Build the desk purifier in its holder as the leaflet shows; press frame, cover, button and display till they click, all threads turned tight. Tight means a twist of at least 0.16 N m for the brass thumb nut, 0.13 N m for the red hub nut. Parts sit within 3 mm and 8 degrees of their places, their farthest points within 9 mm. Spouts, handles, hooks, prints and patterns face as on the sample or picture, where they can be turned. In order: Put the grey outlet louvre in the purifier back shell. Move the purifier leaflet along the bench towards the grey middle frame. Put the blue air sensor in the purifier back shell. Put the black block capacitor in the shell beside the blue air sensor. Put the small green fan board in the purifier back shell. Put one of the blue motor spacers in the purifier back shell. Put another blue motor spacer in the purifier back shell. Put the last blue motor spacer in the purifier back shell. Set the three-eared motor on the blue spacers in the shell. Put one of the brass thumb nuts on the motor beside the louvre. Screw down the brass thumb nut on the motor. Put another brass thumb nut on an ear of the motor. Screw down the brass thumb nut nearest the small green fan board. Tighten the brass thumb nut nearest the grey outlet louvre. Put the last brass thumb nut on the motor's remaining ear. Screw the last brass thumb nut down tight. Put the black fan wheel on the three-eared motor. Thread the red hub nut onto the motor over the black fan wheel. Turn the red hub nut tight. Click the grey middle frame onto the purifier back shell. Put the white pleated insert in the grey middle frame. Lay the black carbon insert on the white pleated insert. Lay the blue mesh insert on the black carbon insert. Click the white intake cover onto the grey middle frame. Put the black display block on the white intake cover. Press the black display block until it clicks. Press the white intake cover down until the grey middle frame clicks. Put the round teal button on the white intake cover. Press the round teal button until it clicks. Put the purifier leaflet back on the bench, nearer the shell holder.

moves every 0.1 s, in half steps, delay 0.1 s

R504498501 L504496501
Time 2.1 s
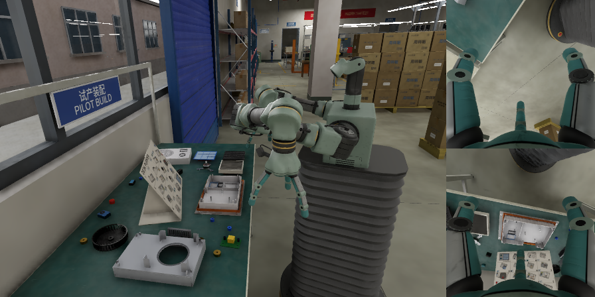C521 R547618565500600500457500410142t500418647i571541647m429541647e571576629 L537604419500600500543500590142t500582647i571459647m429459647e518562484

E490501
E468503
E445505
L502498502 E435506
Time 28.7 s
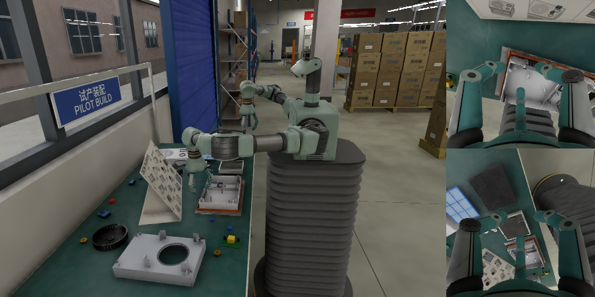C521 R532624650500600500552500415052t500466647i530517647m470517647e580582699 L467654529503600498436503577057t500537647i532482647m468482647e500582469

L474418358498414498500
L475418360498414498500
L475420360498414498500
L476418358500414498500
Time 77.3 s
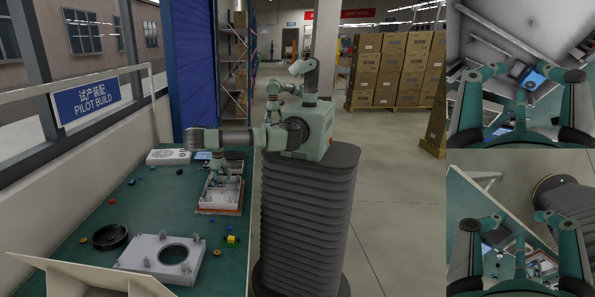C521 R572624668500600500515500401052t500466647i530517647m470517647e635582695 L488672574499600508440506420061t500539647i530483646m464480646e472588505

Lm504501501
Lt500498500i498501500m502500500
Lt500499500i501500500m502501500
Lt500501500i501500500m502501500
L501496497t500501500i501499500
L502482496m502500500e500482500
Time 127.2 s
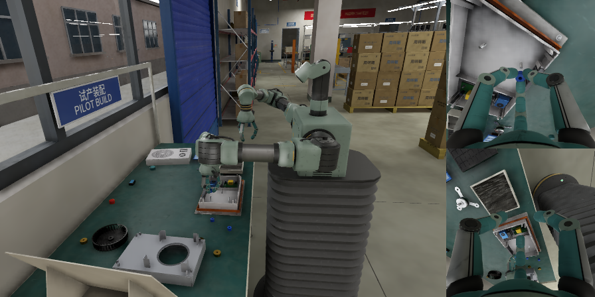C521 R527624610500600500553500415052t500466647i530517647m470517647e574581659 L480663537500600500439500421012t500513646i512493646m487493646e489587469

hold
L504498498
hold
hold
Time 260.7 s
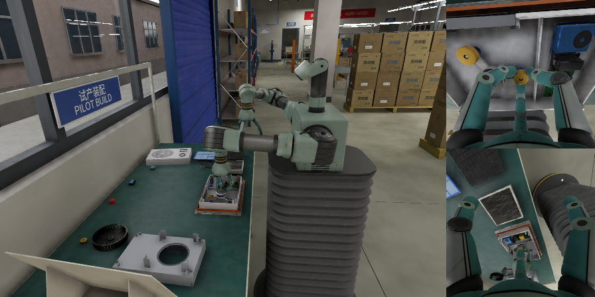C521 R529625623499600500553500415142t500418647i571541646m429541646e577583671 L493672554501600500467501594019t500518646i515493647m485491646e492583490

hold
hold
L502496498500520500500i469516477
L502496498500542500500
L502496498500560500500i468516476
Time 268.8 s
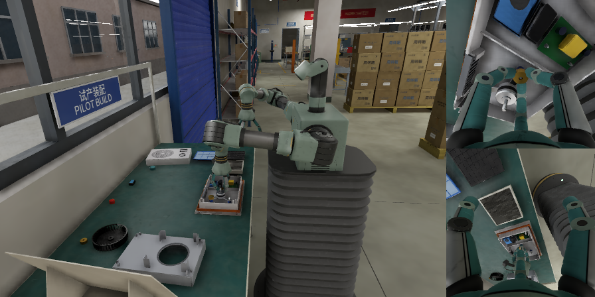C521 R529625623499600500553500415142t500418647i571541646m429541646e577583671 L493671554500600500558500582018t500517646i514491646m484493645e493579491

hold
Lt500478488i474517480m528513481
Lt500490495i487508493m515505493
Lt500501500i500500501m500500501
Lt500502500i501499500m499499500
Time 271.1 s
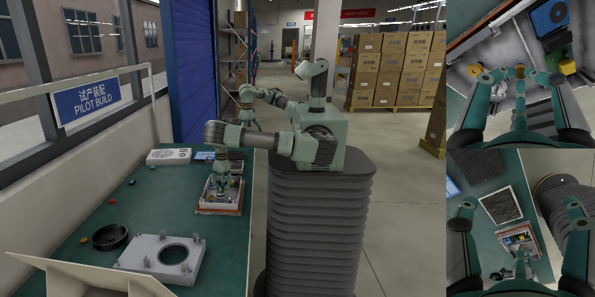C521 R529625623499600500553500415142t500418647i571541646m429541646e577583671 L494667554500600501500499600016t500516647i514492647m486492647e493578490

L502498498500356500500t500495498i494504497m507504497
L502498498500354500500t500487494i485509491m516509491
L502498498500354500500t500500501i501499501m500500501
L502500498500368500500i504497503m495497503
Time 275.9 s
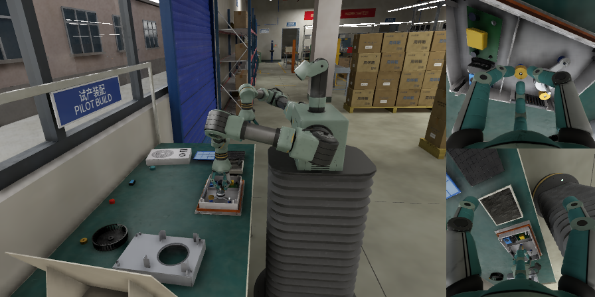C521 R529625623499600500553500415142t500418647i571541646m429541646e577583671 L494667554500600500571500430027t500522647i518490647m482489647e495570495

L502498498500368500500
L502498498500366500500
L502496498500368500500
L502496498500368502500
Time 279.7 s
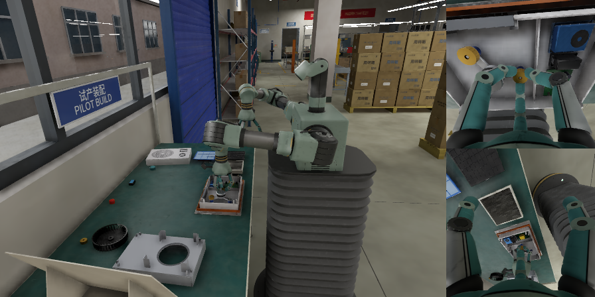C521 R529625623499600500553500415142t500418647i571541646m429541646e577583671 L494671554500600500469500595018t500516646i516494646m485490646e493579491

L502496498500566500500
L504496498500568500500t500478487i473514481m529515480
L504496498500568500500t500480489i478514484m528511483
L506496497500568500500i479517484m531510482
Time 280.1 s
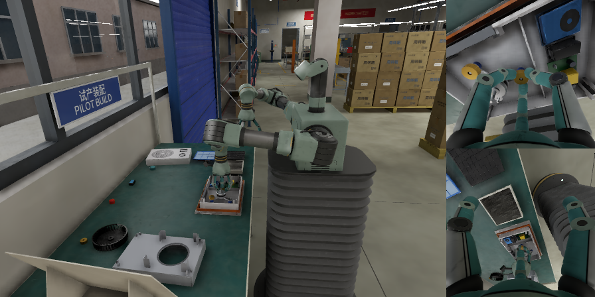C521 R529625623500600500553500415142t500418647i571541646m429541646e577583671 L493671554500600500503500600018t500516646i511490645m480495646e493578492

L506496497500568500500t500477487i478519481m535511478
L505496495500568500500t500476486i476520480m537512476
L505496495500564500500i476521480m537511476
L503496496500548500500i477521480m536510477
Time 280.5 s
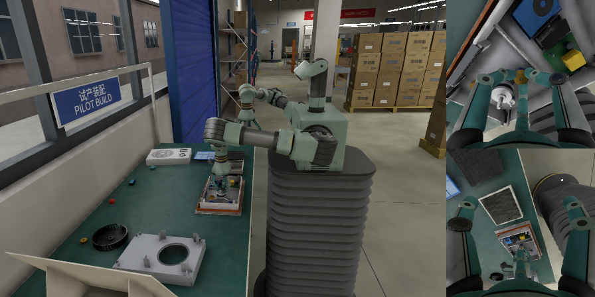C521 R529625623499600500553500415142t500418647i571541646m429541646e577583672 L493671554500600500540500592018t500516646i511490645m480495646e494577493

hold
hold
Lt499476486i478522480m537509477
L502498498500498500500
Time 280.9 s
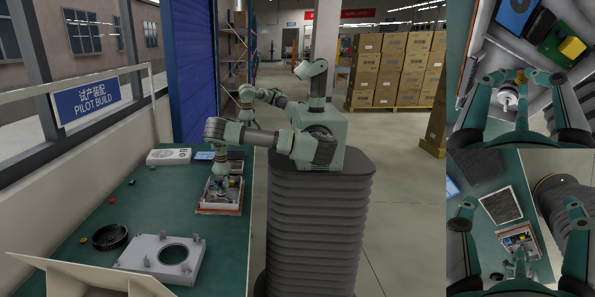C521 R529625623499600500553500415142t500418647i571541646m429541646e577583671 L493671554500600500558500582018t500516646i511490645m480495646e494576493

Lt499476486i478523480m538508477
hold
hold
Lt499476486i478524480m538508476
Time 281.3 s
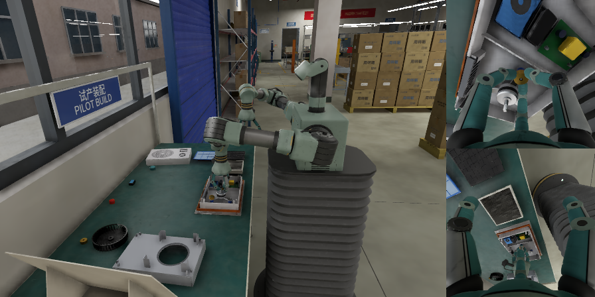C521 R529625622499600500553500415142t500418647i571541646m429541646e577583671 L493671554501600500557500582018t500516646i512491645m481494646e494576493

Lt499486493i486512490m523506489
Lt500499499i498501499m502501499
Lt500501500i501499500m499500500
Lt500502500i502500500m499499500
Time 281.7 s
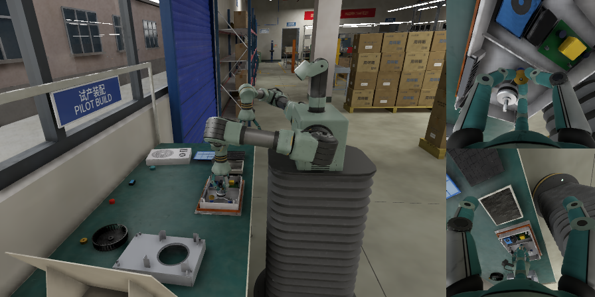C521 R529625623499600500553500415142t500418647i571541646m429541646e577583671 L493671554501600500557500582021t500517646i512489646m479494646e494576493

L503498496500486500500i501501500m501499500
L503498496500454500500t500501500i501500500m500498500
L504498498500438500500t500506500i507497500m497495500
L502498498500450502500t500508500i509497500m496493500
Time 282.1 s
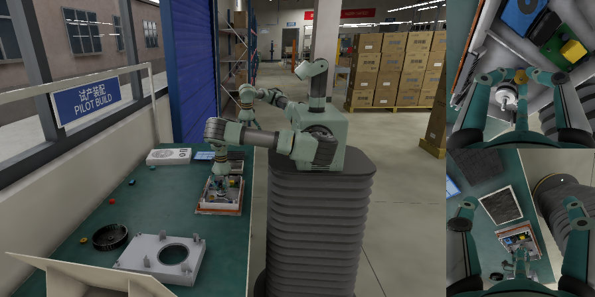C521 R529625623499600500553500415142t500418647i571541646m429541646e577583671 L493671554501600499546500589024t500519646i514489646m478493646e494577493

Lt500506500i508498500m498495500
Li504500500m501498500
L502496500t500502501
Lt500502501m502500500
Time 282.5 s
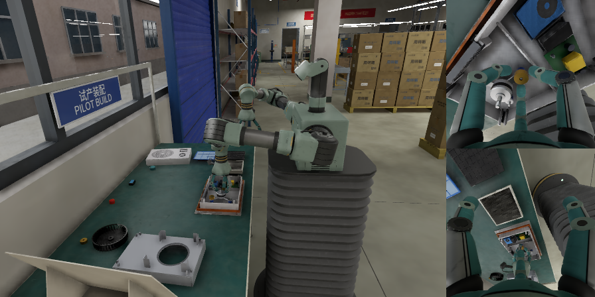C521 R529625622499600500553500415142t500418647i571541646m429541646e577583671 L493671554500600499531501595035t500524646i523487646m477487646e494577493

L502494500
L502478498t500503502i500500501
L502456498500498500500t500500501i498501500m502501500
L499428492500492500500t500489500i491505500m510505500
L496412486500482500500i490506500m510506500
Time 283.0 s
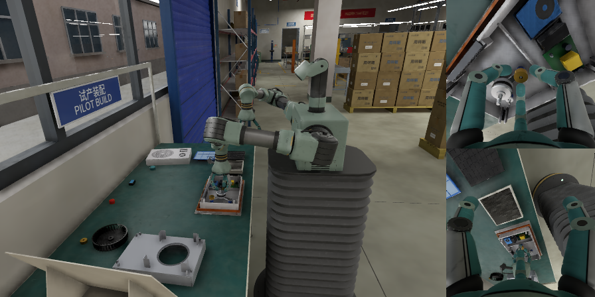C521 R529625623499600500553500415142t500418647i571541646m429541646e577583671 L493669554500600500531501595036t500526647i523487646m478487646e494575492

L487426475500460500500t500497499i498501499m503502499
L478454466502438500500t500490495i487507493m513507493
L473482457502422500500t500499500i498501500m501501500
L468492454502414500500t500490497i488507495m512507495
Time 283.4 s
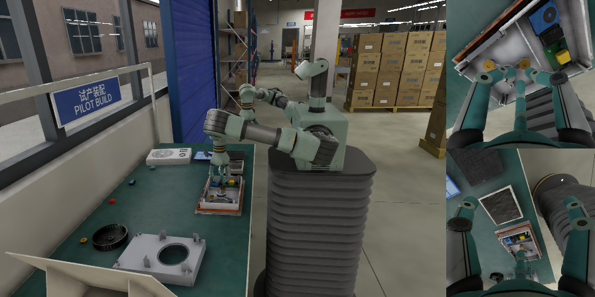C521 R529625623499600500553500415142t500418647i571541646m429541646e577583671 L492657552500600500518501598018t500517646i515491646m486492646e494568488

L468496454500412500500t500485492i482511488m518511488
L468498454500410500500t500502502i503498503m497498503
L468498454500410500500t500504502i503498503m497498502
L468500454500410500500t500505503i505496504m494496504
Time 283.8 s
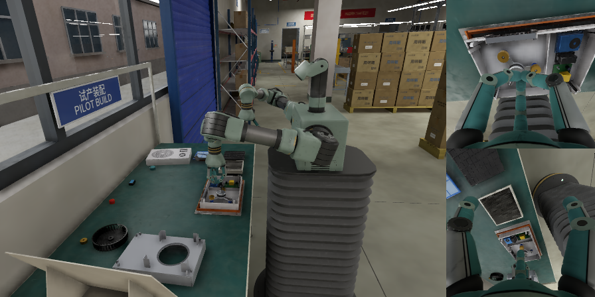C521 R529625622499600500553500415142t500418647i571541646m429541646e577583671 L487656545500600500471500596000t500508643i506497642m494497642e494568480

L473506459500412500500i503498502
L478518466500412500500
L487532479500412500500
L495544489500414500500
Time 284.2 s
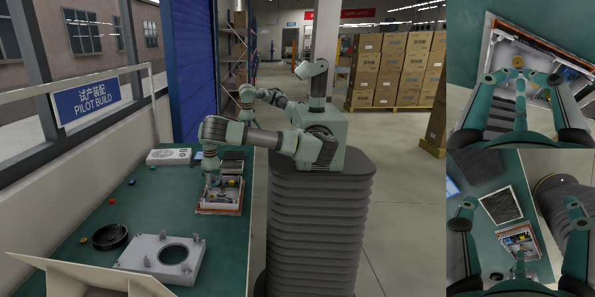C521 R529625622499600500553500415142t500418647i571541646m429541646e577583672 L481657538500600500424500565010t500513646i511494646m489494646e493570474

L499544494500426500500
L502538498500440500500
L502522498500462500500
hold
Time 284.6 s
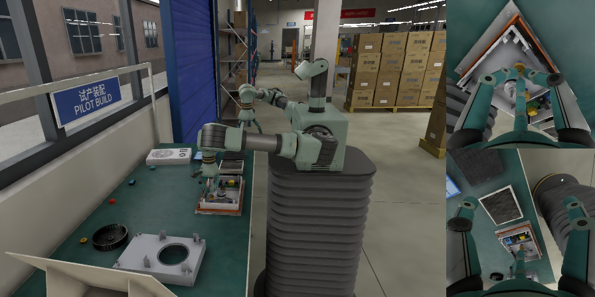C521 R529625623499600500553500415142t500418647i571541646m429541646e577583672 L480664537500600500404500526011t500513646i511493647m488493647e492576473

hold
hold
hold
L502500498
L502502498500494500500
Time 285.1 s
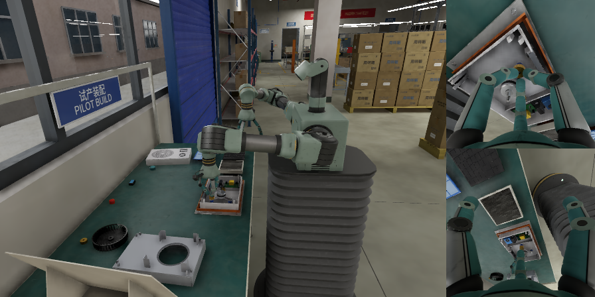C521 R529625623499600500553500415142t500418647i571541646m429541646e577583672 L480666537500600500402500518011t500513646i511493647m488493647e492578473

L502504498500462500500
L502502498500424500500e499510504
L504500498500394500500
L502498498500380500500
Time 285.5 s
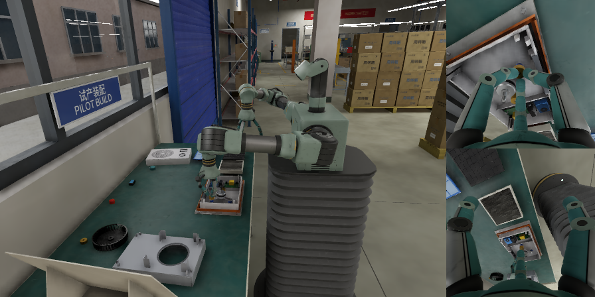C521 R529625623499600500553500415142t500418647i571541646m429541646e577583672 L480667537500600500400500494011t500513646i511493647m488493647e492579473

L504496498500376500500
L502498498500382500500
L502508498500414500500
L502518498
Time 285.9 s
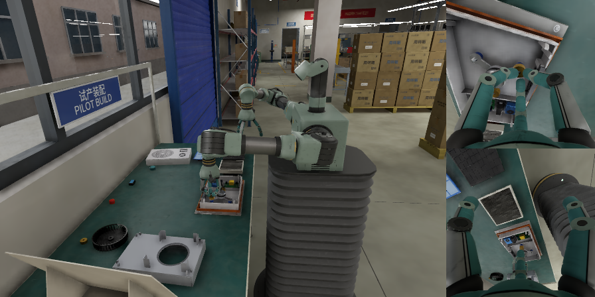C521 R529625623499600500553500415142t500418647i571541646m429541646e577583672 L480667537500600500421500439011t500513646i511493647m488493647e491581472

L502518498
hold
L500510498
hold
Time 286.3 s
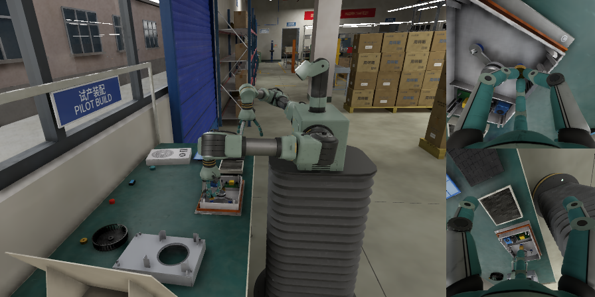C521 R529625622499600500553500415142t500418647i571541646m429541646e577583672 L480668537500600500435500424010t500513646i511495645m488493647e491583472

Li502498502
hold
L500508498500524502500i502497503
L500508498500568502500
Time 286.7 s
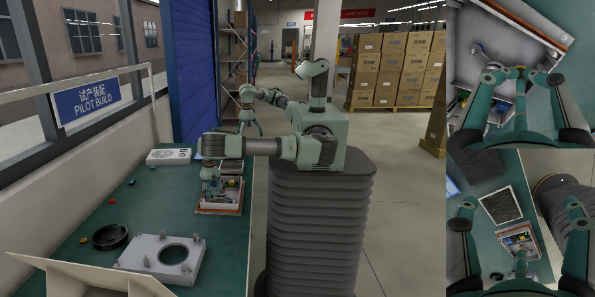C521 R529625622499600500553500415142t500418647i571541646m429541646e577583671 L480668537501600500435500424010t500513646i511495645m488493647e491583472

L500510498500608502500
L500510496500634502500i503497503
L500510496500642502500i503497504
L500510496500644502500i504497504
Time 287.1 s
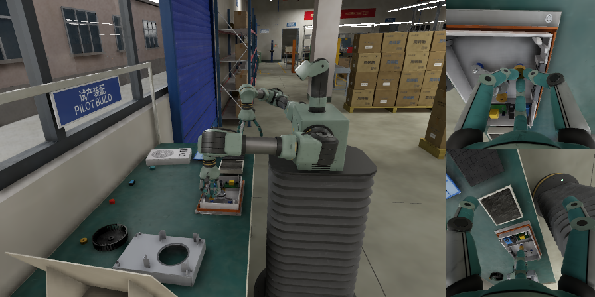C521 R529625623499600500553500415142t500418647i571541646m429541646e577583671 L480668537500600500405500469010t500513646i510493645m488493647e491581473

L500510498500646500500
L500510498500646500500i506497504
L500510498500646500500i507498504m501502499
L500510496500646502500m502502499
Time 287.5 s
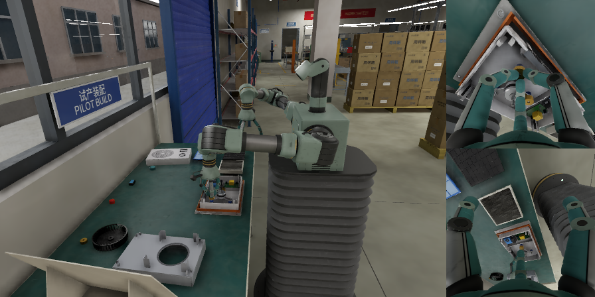C521 R529625623499600500553500415142t500418647i571541646m429541646e577583671 L480668537500600500412500547011t500513646i508492646m487492647e492578474

L500510496500646502500i508499504
L500510496500646500500i509500504
L500498498500464500500i511500505m505501499
Li512500505m505501498
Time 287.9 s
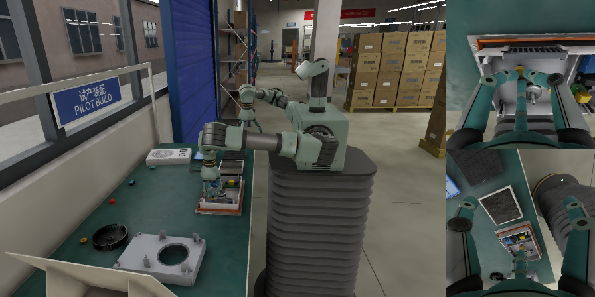C521 R529625623499600500553500415142t500418647i571541646m429541646e577583671 L481668537500600500471500596011t500513646i508492646m485493647e492576476

Lm506501498
Li512499504
Li511497504
L500500496
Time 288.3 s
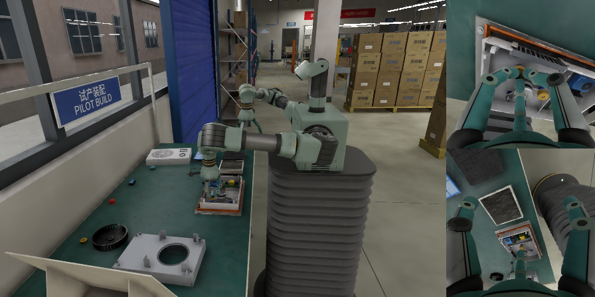C521 R529625623499600500553500415142t500418647i571541646m429541646e576583671 L480667537500600500433500574010t500513646i511495647m489493646e492576475

L499498494i510497503m499500500
L499496492502518500500t500507500i516493502m492496501
L499496492502552500500t500509500i518491501m489495501
L503498496502570500500t500508500i507494499
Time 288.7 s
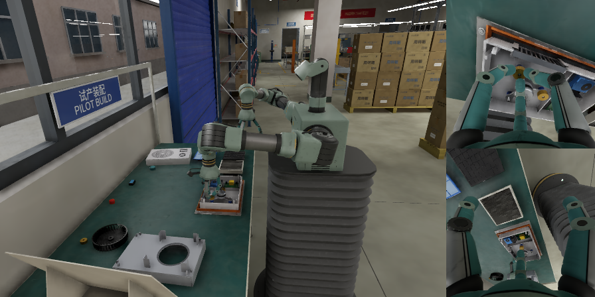C521 R529625623499600500553500415142t500418647i571541646m429541646e577583671 L480667537500600500435500576021t500517646i522491649m487492646e492576475

L506500497500556502500i497499498
L510504497500530502500i493501498
L508510497
L504514498i496501499
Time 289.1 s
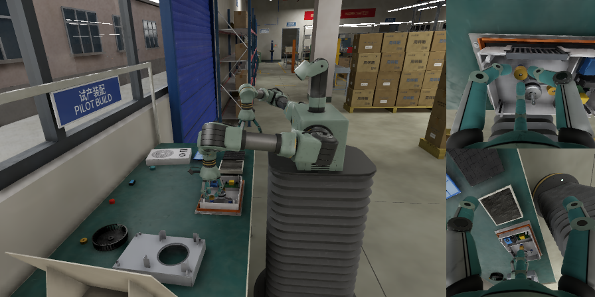C521 R529625623499600500553500415142t500418647i571541646m429541646e577583672 L480668536500600500459500591032t500523647i523487648m480489647e492576475

L502516498
L502512498
hold
hold
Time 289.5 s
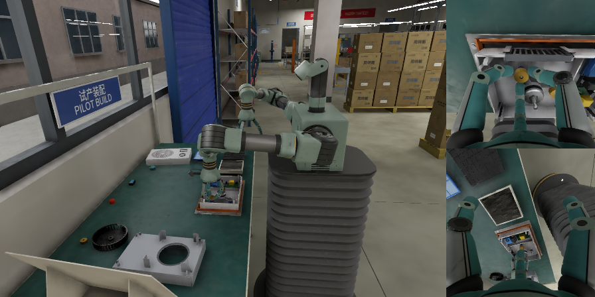C521 R529625622499600500553500415142t500418647i571541646m429541646e577583672 L481670536500600500460500592029t500523647i520488647m482488646e492577475

Lt500497500i497502500m501503500
Lt500495500i496503500m503503500
Li496503500
Lt500501500i495503500m503504500
Lt500501500i495503500m501503500
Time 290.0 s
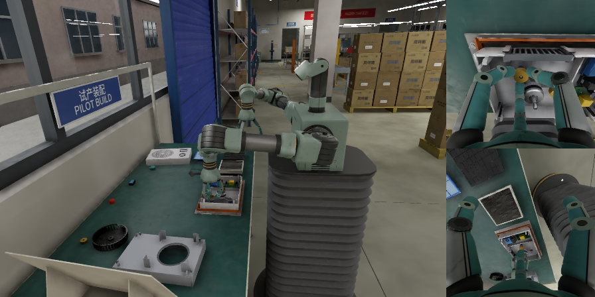C521 R529625623499600500553500415142t500418647i571541646m429541646e577583672 L481670536500600501460500592023t500520647i516491647m484488647e492577475

Lt500494498i494503497m504505497
Lt500483493i482510489m517512490
Lt500475487i472516479m527518480
Lt500473485i470518476m530519477
hold
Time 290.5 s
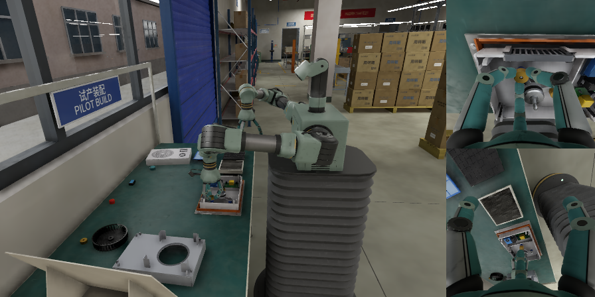C521 R529625623499600500553500415142t500418647i571541646m429541646e577583672 L481670536500600500460500592019t500518646i513491646m486489646e492578475

Lt500475485m528520478
Lt500479489i476516483m522517484
Lt500482491i479514486m519515487
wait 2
L502498500500522500500
L502498500500542500500
L502498500500560500500
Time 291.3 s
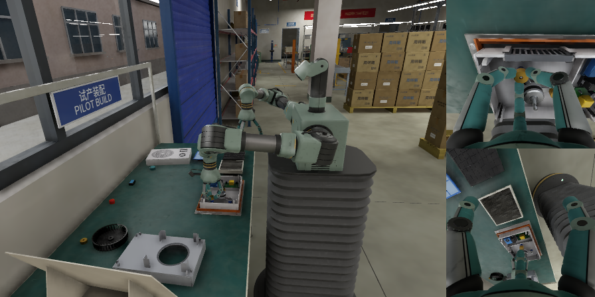C521 R529625623499600500553500415142t500418647i571541646m429541646e577583672 L481671536500600500460499592018t500518646i513491646m486489646e492578475

L502498500500566500500t500479489i477516483m523516484
L502498500500568500500t500477487i474518480m526517481
L502498498500568500500t500474485i471519477m528519478
L502498498500568500500
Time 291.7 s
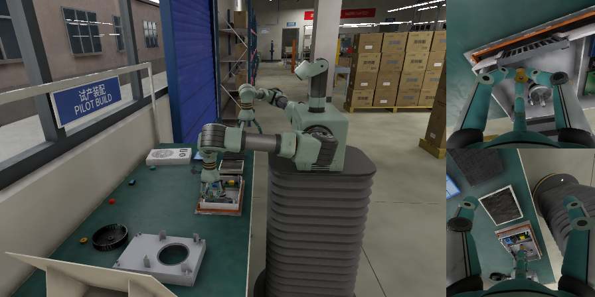C521 R529625622499600500553500415142t500418647i571541646m429541646e577583672 L481671536500600500496500600018t500518646i513491646m486489646e492577475

L502498498500568500500i472519477
L504498498500568500500t500477486i476519480m526516481
L504498498500566500500t500474485i475522478m530516478
L504498498500548500500i476523478
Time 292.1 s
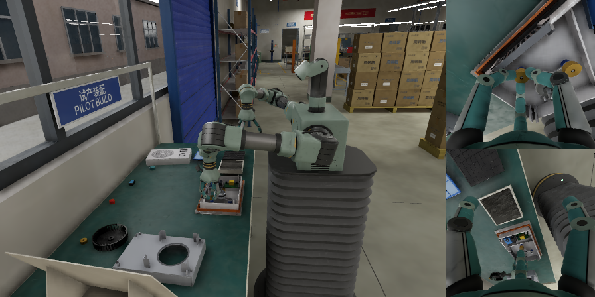C521 R529625623499600500553500415142t500418647i571541646m429541646e577583672 L480670536499600500533500594017t500518646i510489646m485491646e492576476

L502498498500490500500i477523478
hold
hold
hold
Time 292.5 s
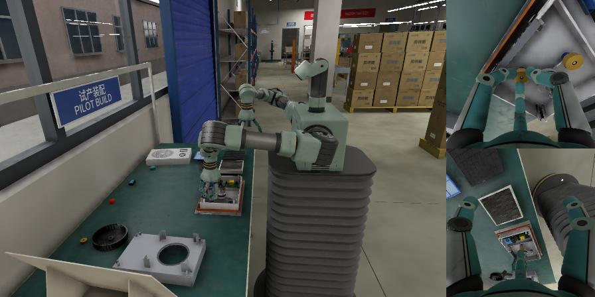C521 R529625623499600500553500415142t500418647i571541646m429541646e577583672 L480670536498600500541501591018t500518646i512492646m486490646e492575476

hold
Lt500481490i480515485m521513486
Lt500494498i494505497m507504497
Lt500501500i501499500m499500500
Lt500502500i502499500m499499500
hold
